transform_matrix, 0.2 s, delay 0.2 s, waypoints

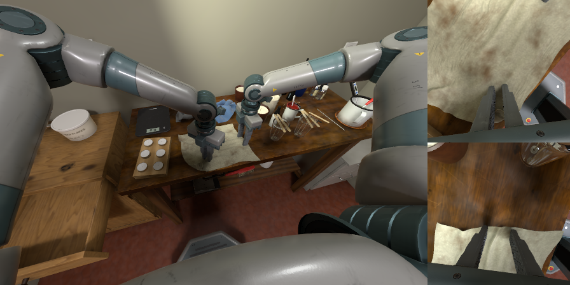R 525 -264 160, 0 0 -100, -100 -9 0, 45. L 463 -78 164, 0 0 -100, -71 -70 0, 14. Base. Head -14 50. Camera 129 -21 672, 62 -16 -77, -25 -97 0
right matrix: 0.089 -0.996 0.001 0.525 -0.996 -0.089 -0.005 -0.264 0.005 0.000 -1.000 0.160; gripper: 0.045
left matrix: 0.701 -0.713 -0.003 0.463 -0.713 -0.701 0.001 -0.078 -0.003 0.002 -1.000 0.164; gripper: 0.014
base: 0.000 0.000 0.000
head: -0.251 0.878

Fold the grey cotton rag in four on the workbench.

right matrix: 0.088 -0.996 0.000 0.524 -0.996 -0.088 -0.004 -0.264 0.004 0.000 -1.000 0.158
left matrix: 0.701 -0.713 -0.003 0.450 -0.713 -0.701 0.000 -0.064 -0.003 0.002 -1.000 0.160
head: -0.251 0.877
